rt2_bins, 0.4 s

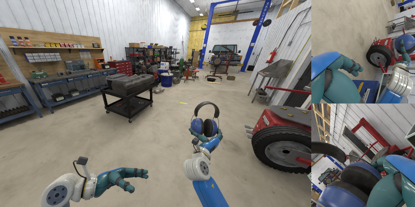R 568 -250 1178, 100 0 0, 0 -100 0, 96, tips 15 -22 117, 21 114 116, 4 113 120. L 342 59 1150, -23 -97 12, -72 25 64, 96, tips 15 12 123, 21 -106 124, 4 -106 125. Base. Head 0 27. Camera 146 2 1545, 89 0 -46, 0 -100 0

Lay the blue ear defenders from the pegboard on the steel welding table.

0 128 128 128 128 128 128 0 128 128 128 128 128 128 128 128 128 128 128 128 128 128 128 0 128 128 128 128 128 128 128 128 128 141 134 129 128 128
